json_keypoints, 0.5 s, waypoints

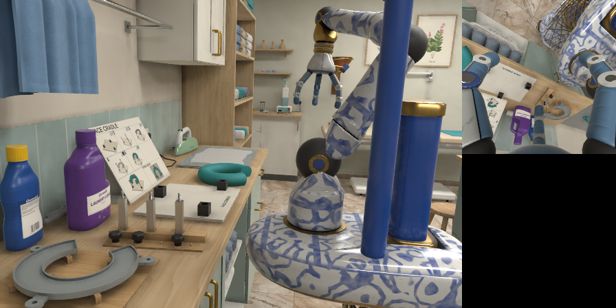R 61 -276 380, 7 5 -100, -1 100 5, 125, tips 0 -70 147, 61 35 147, -61 35 147. Base. Camera 121 964 452, 16 -97 -20, -98 -17 2
{"arm": {"points": [52.5, -281.2, 499.6, 61.8, -348.1, 376.8, 60.1, -203.4, 383.3], "thumb": [0.0, -70.3, 146.9], "index": [61.0, 35.3, 147.1], "middle": [-61.0, 35.3, 147.1]}, "base": [0.0, 0.0, 0.000]}

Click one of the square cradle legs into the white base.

{"arm": {"points": [105.5, -233.5, 446.0, 145.0, -271.5, 323.3, 137.9, -152.4, 343.8], "thumb": [0.0, -57.7, 146.8], "index": [50.2, 28.9, 146.8], "middle": [-50.2, 28.9, 146.8]}, "base": [0.1, -0.1, 0.000]}
